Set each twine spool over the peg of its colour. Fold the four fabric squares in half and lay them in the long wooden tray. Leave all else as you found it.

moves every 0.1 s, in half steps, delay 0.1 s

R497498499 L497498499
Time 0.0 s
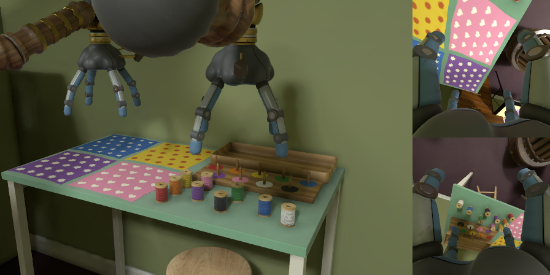C515 R514546434500600500435500576195t500390679i609500679m500609679r391500679e486487334 L422549529500600500565500424195t500610679i610500679m500390679r390500679e359511452

B502500501
B506499505
B512497509
B518495514
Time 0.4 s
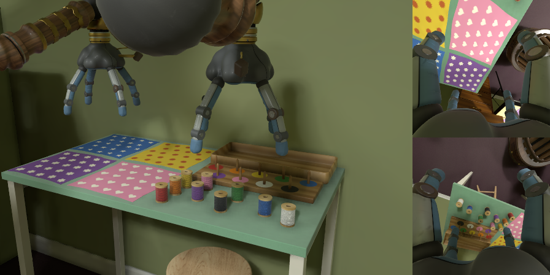C515 R514545436500600500434500575195t500390679i609500679m500609679r391500679e487487335 L421548530500600500566500425195t500610679i610500679m500390679r390500679e360511452

B523494518
B528494522
B533493525
B537492529
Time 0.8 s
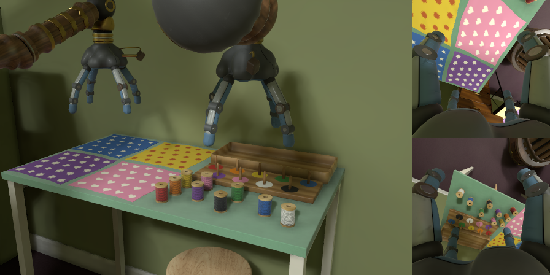C515 R520546452500600500430500571195t500390679i609500679m500609679r391500679e497486348 L421549540500600500570500429195t500610679i610500679m500390679r390500679e364511457

B539491531
B542491533
B544491534
B544491535
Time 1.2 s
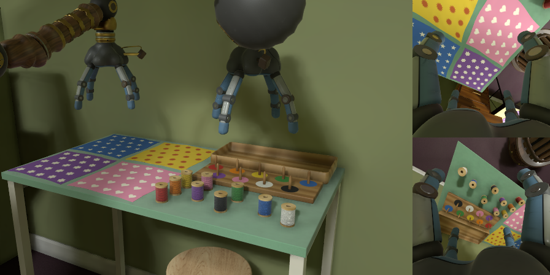C515 R526546477500600500423500564195t500390679i609500679m500609679r391500679e513486370 L419549555500600500577500436195t500610679i610500679m500390679r390500679e370511467

B544490535
B544490534
B542491533
B539492531
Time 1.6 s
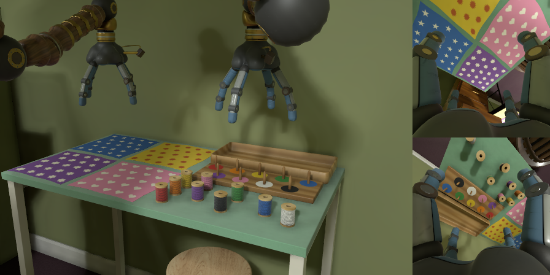C515 R530546505500600500417500556195t500390679i609500679m500609679r391500679e528486397 L415549571500600500583500445195t500610679i610500679m500390679r390500679e375511478

B536492529
B533493526
B528494522
B523494518
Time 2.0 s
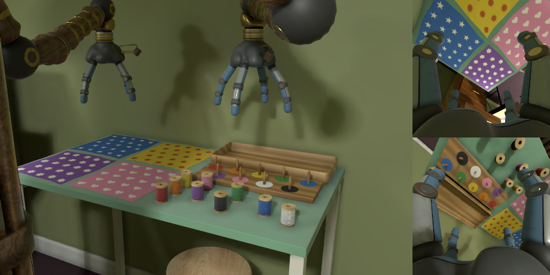C515 R530546527500600500412500548195t500390679i609500679m500609679r391500679e539487421 L410549584500600500588500452195t500610679i610500679m500390679r390500679e379511488

B518495514
B513497510
B506499505
hold
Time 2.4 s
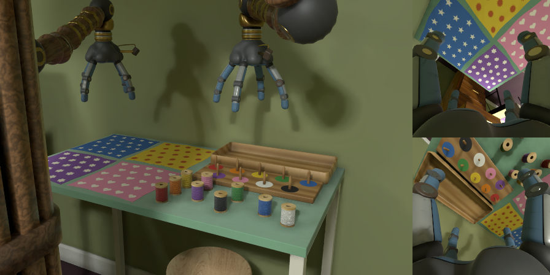C515 R530546538500600500411500545195t500390679i609500679m500609679r391500679e543487434 L408549589500600500590500456195t500610679i610500679m500390679r390500679e380511493

hold
hold
hold
hold
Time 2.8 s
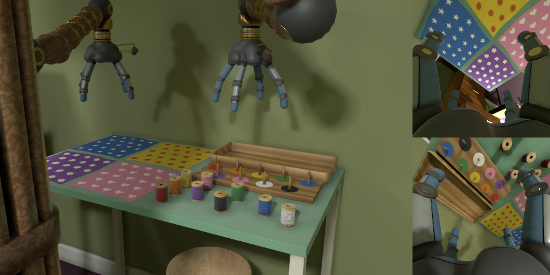C515 R529545537500600500411500545195t500390679i609500679m500609679r391500679e543487434 L408548589500600500590500456195t500610679i610500679m500390679r390500679e380511493

hold
hold
hold
hold
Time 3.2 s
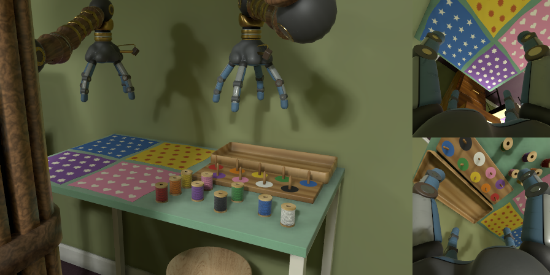C515 R530546538500600500411500545195t500390679i609500679m500609679r391500679e543486434 L408549589500600500590500456195t500610679i610500679m500390679r390500679e381511493

hold
R501504491500506500500t500501501i498500501m500498501r502500501
R502508484500512500500t500506502i491500503m500491503r509500503
R501510480500514500500t500505500i495500500m500495500r505500500
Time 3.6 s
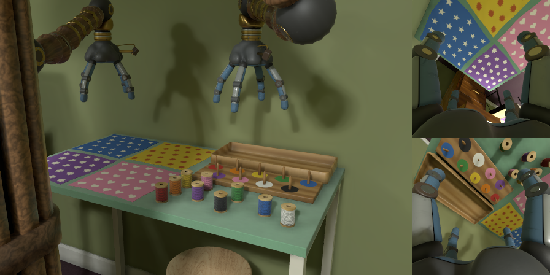C515 R530547536500600500413500549195t500392680i607500680m500607680r393500680e543488433 L408549589500600500590500456195t500610679i610500679m500390679r390500679e381511493

R502512478500516500500
R503514475500518500500i500500498m500500498r500500498
R502514473500518500500t500504499i498500499m500498499r502500499
R504516473500518500500t500506499i496500499m500496499r504500499
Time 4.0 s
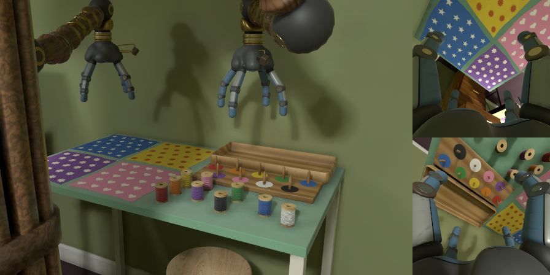C515 R531549532500600500419500558188t500396679i603500679m500603679r397500679e541491429 L408549589500600500590500456195t500610679i610500679m500390679r390500679e381511493

R502518473500520500500t500506500i494500500m500494500r506500500
R503518471499522498500t500509500
R503518471499522498500t500505500i493500500m500493500r507500500
R503516471500520500500t500508500i490500500m500490500r510500500
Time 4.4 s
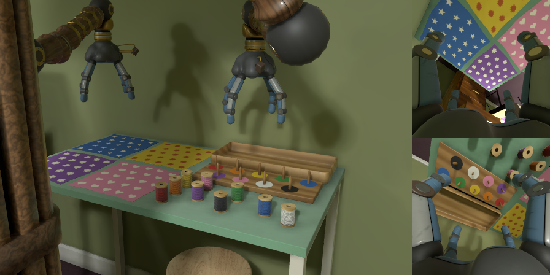C515 R532554525500600500431500572170t500406679i597500679m500596679r403500679e536497421 L408549589500600500590500456195t500610679i610500679m500390679r390500679e381511493

R503516471500520500500t500506500i488500500m500488500r512500500
R503518471500522500500t500507500i490500500m500490500r510500500
R503518471500522500500t500506500i494500500
R503518471500522500500t500506500i495500500m500495500r505500500
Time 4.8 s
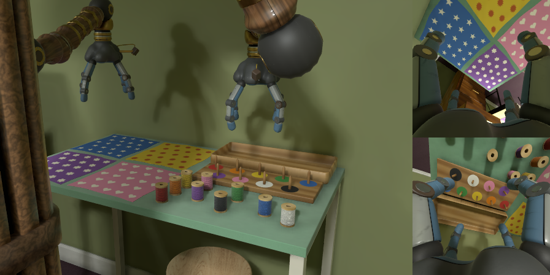C515 R533559519500600501444499583150t500414679i584500679m500584679r416500679e532502415 L408549589500600500590500456195t500610679i610500679m500390679r390500679e381511493

R504516473499520498500t500506500i495500500m500495500r505500500
R502516473497518499500t500507500i495500500m500495500r505500500e488510485
R500516474498518501500t500508500i495500500m500495500r505500500e488510485
R503514475500518500500t500508500i495500500m500495500r505500500e485512484
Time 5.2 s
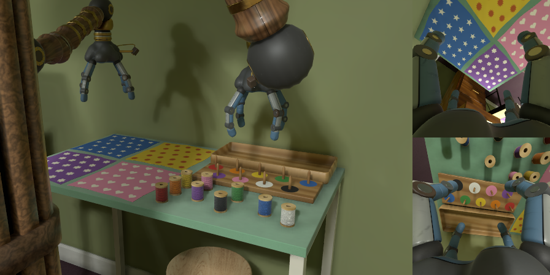C515 R534562514500600500455500589139t500421679i580500679m500580679r420500679e528505411 L408549589500600500590500456195t500610679i610500679m500390679r390500679e381511493

R504512477500516500500t500507500i495500500m500495500r505500500
R503510480500514500500t500505500i495500500m500495500r505500500
R502510482499512498500i495500500m500495500r505500500
R498506490499508498500i495500500m500495500r505500500
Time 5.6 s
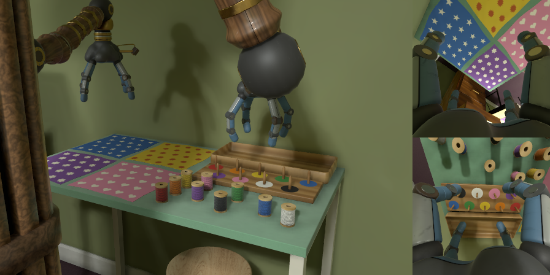C515 R535565509500600500468500595124t500429679i573500679m500573679r427500679e523509406 L408549589500600500590500456195t500610679i610500679m500390679r390500679e381511494

Rt500504500i493500500m500493500r507500500
R499498498t500501500i498500500m500498500r502500500
hold
hold
Rt500499500
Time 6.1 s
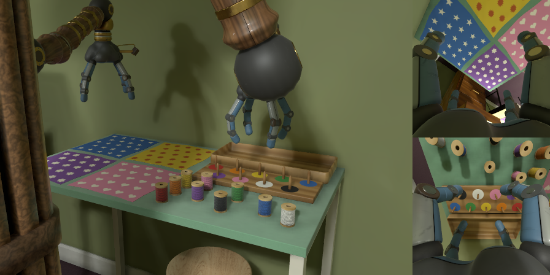C515 R535566509500600500469500595119t500431679i570500679m500569679r431500679e522509406 L408549589500600500590500456195t500610679i610500679m500390679r390500679e381511494

R499498496
R498498494
hold
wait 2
R499502487t500502500i497500500m500497500r503500500
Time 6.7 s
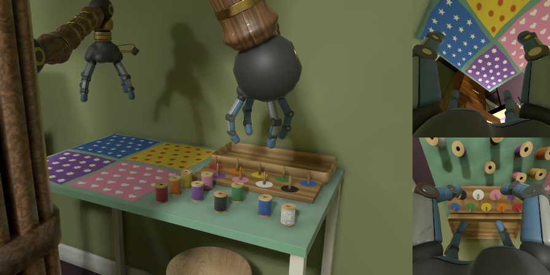C515 R535565508500600500469500595119t500431679i570500679m500570679r430500679e522509405 L408549589500600500590500456195t500610679i610500679m500390679r390500679e381511494

R499504475t500506499i491500499m500491499r509500499
R495506465t500505500i495500500m500495500r505500500
R496508463t500506499i492500499m500492499r508500499
R499510460t500501501i499500501m500499501r501500501
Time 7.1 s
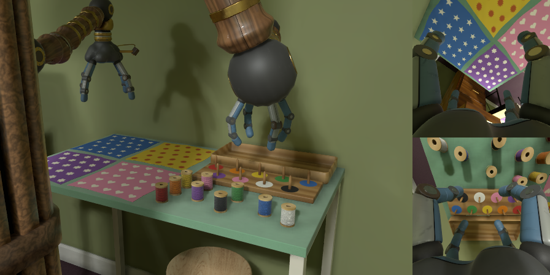C515 R535567504500600500469500595109t500435678i564500678m500564678r436500678e519511401 L408549589500600500590500456195t500610679i610500679m500390679r390500679e381511494

R498512456t500504500i495500500m500496500r504500500
R497512454t500504501i496500501m500496501r504500501
R497512454t500505500i495500500m500495500r505500500
R499512453498500501500t500505500i495500500m500495500r505500500e489502466
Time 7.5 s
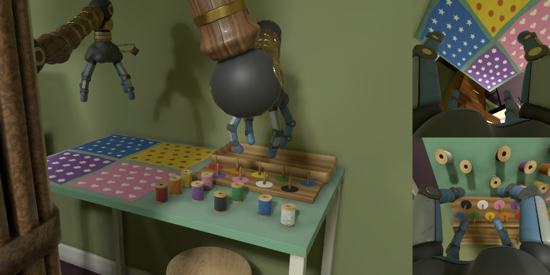C515 R535569495500600501469499595101t500439679i560500679m500560679r440500679e512514394 L408549589500600500590500456195t500610679i610500679m500390679r390500679e381511494

R496512452t500505500i495500500m500495500r505500500e510492460
R496512452t500505500i495500500m500495500r505500500e530484451
R499512453t500505500i495500500m500495500r505500500e542478449
R497512454t500505500i495500500m500495500r505500500e545474452
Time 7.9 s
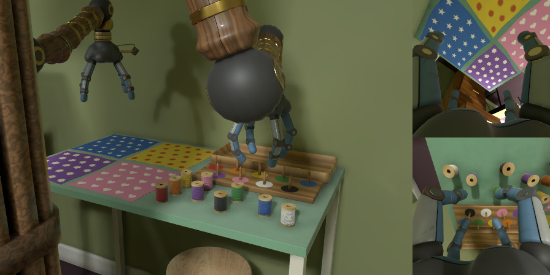C515 R534572485501600500469500595089t500445679i554500679m500554679r446500679e512513383 L408549589500600500590500456195t500610679i610500679m500390679r390500679e381511494

R498512456t500505500i495500500m500495500r505500500e544472454
R497510460t500505500i495500500m500495500r505500500e545470461
R496508463t500505500i495500500m500495500r505500500e546468464
R497506467t500505500i495500500m500495500r505500500e546468469
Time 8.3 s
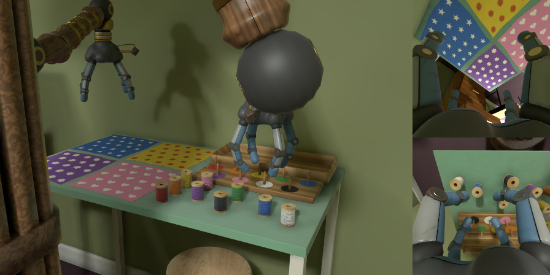C515 R534575476501600500469500595078t500451679i548500679m500549679r451500679e522507372 L408549589500600500590500456195t500610679i610500679m500390679r390500679e381511494

R499506470t500505500i495500500m500495500r505500500e542470477
Rt500502499i496500499m500496499r504500499e526480490
R498500494t500508497i488500496m500488496r512500496
Rt500501500i498500500m500498500r502500500
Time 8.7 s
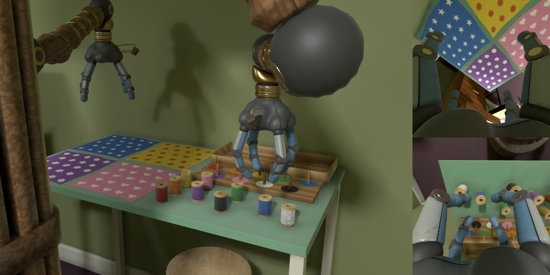C515 R534577470500600500469500595066t500457679i543500679m500543679r457500679e531501366 L408549589500600500590500456195t500610679i610500679m500390679r390500679e381511494

R497498499t500505499i493500498m500493498r507500498
Rt500497502i505500502m500504502r496500502
hold
Rm500505502
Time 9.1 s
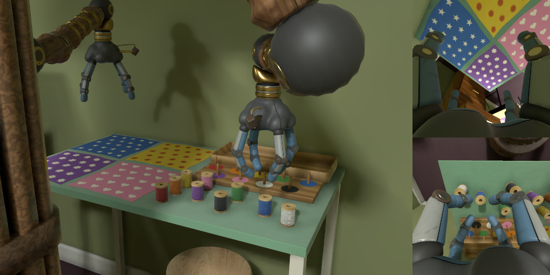C515 R534577470500600500469500595058t500460678i538500677m500538677r462500677e531500366 L408549589500600500590500456195t500610679i610500679m500390679r390500679e381511494

hold
hold
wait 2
R498508501500504500500t500501500i499500500m500498500r501500500e505500507
R501520504500508500500t500505498i494500498m500493498r506500498e513496510
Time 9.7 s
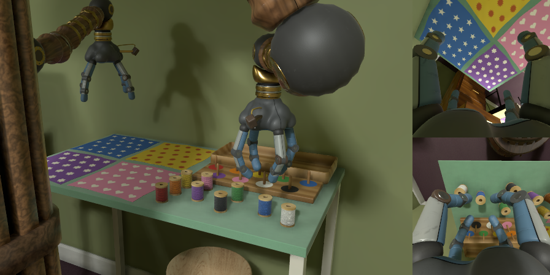C515 R534577470500600500469500595064t500458679i542500679m500542679r459500679e531500366 L408549589500600500590500456195t500610679i610500679m500390679r390500679e381511494

R501526504500510500500t500503500i497500500m500497500r503500500e522490513
R502528506500510500500t500505499i494500498m500493498r506500498e524488512
R503530503500512500500t500499501i501500501m500500501r499500501e511496511
R501532502503512501500t500501500i499500500m500498500r501500500e511496511
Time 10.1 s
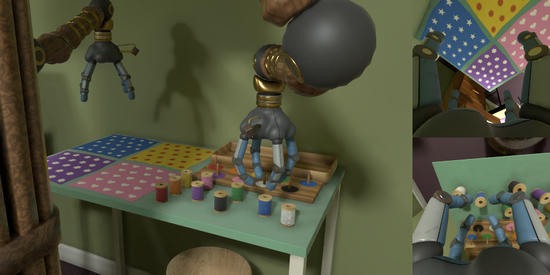C515 R535584471500600499478501598053t500463678i537500677m500536678r464500677e535499368 L408549589500600500590500456195t500610679i610500679m500390679r390500679e381511494

R498532501t500507497i490500496m500489496r510500496e520488512
R497534499500502500500t500501501i500500501m500500501r500500501e513494512
R499532498t500501500i498500500m500497499r502500500e500504511
R497530499t500505498i493500498m500493497r507500498e495508509
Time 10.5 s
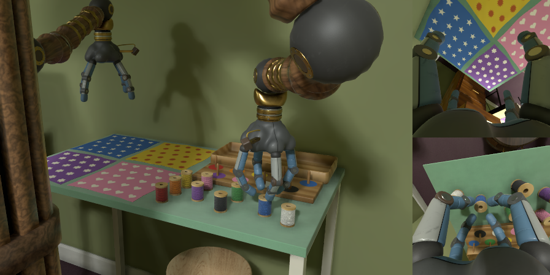C515 R535591471499600500481500598046t500465678i533500677m500532677r467500677e537497370 L408549589500600500590500456195t500610679i610500679m500390679r390500679e381511494

R497526499t500499500i502500501m500503501r498500501e495506509
R497522499t500498501i503500502m500505502r496500502
R499512498
hold
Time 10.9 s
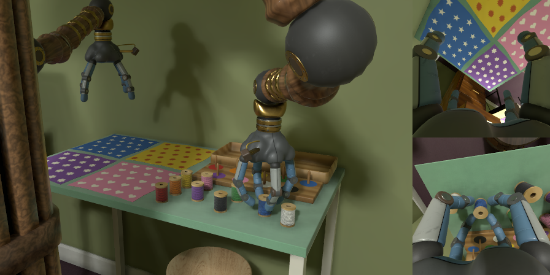C515 R535597471499600500481500598049t500465678i534500678m500534678r466500678e536498371 L408549589500600500590500456195t500610679i610500679m500390679r390500679e381511494

R497498499
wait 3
R498498501
hold
hold
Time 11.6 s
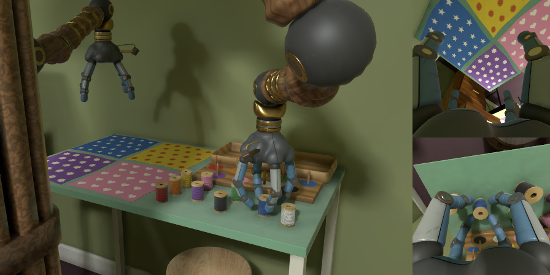C515 R535597472499600500481500598052t500464678i536500679m500536679r464500679e536499371 L408549589500600500590500456195t500610679i610500679m500390679r390500679e381511494

R497498499
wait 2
Rt500505500i494500500m500495500r506500500
Rt500510500i489500500m500489500r511500500
Rt500511500i488500500m500488500r512500500
Rt500511500i488500500m500488500r512500500
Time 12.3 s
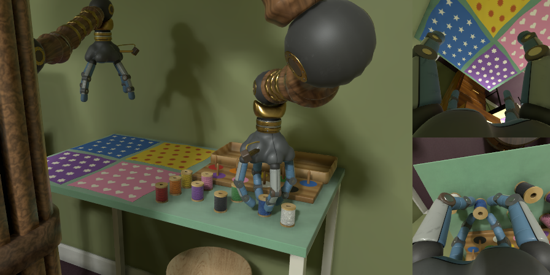C515 R535597472499600500481500598039t500471679i529500679m500530679r470500679e536499371 L408549589500600500590500456195t500610679i610500679m500390679r390500679e381511494

Rt500502499i495500498m500496498r505500498
Rt500505497i491500495m500491495r510500495
Rt500510494i485500491m500485491r516500490
Rt500511494i484500491m500484491r517500490
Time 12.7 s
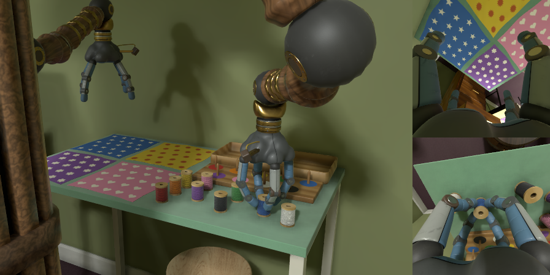C515 R535597472499600500481500598030t500475678i524500678m500525678r475500679e536499371 L408549589500600500590500456195t500610679i610500679m500390679r390500679e381511494

Rt500507497i490501495m500490495r511500494
hold
Rt500506497
Rr511499495
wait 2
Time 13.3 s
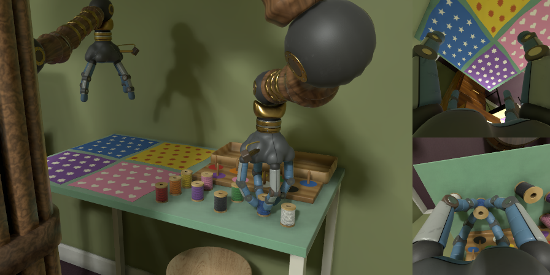C515 R535597472499600500481500598029t500475678i524500678m500524678r475500678e536499371 L408549589500600500590500456195t500610679i610500679m500390679r390500679e381511494

R498474501
R498452501
R500444500
R503448501t500508496i488501494m499489495r513499494
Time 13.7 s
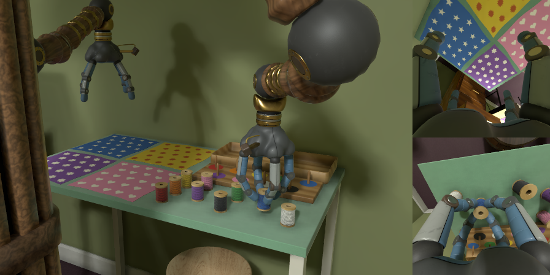C515 R535592472499600500481500598029t500475678i524500678m500524678r475500678e537498370 L408549589500600500590500456195t500610679i610500679m500390679r390500679e381511494

R508454510t500509495i487501493m499487493r515499492
R517460521t500511495i485501492m499485493r516499492
R534466538t500507496i491501495m500491495r511499494
R549472552t500506497
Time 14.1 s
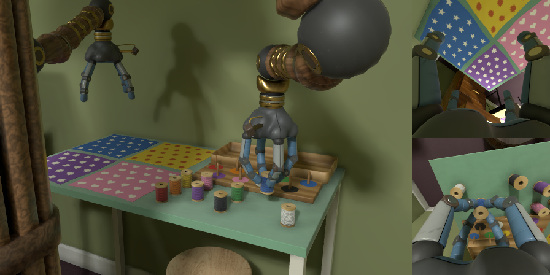C515 R538581475499600500481500598029t500475678i523500678m500524678r475500678e541495374 L408549589500600500590500456195t500610679i610500679m500390679r390500679e381511494

R551480559
R553488558501498497500r511499495
R552494555501494497500t500508496i489501495m500489495r513499494
R549496554502492499500t500509496i487501494m500487494r515499493
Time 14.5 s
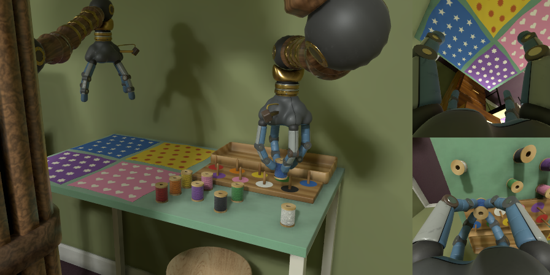C515 R549578487499600499480500598030t500475678i524500678m500524677r475500678e545494384 L408549589500600500590500456195t500610679i610500679m500390679r390500679e381511494

R547498554504492499500t500510495i485501493m500485493r516499492
R547498552503490497500
R547500548501490497500
R544500547501492497500
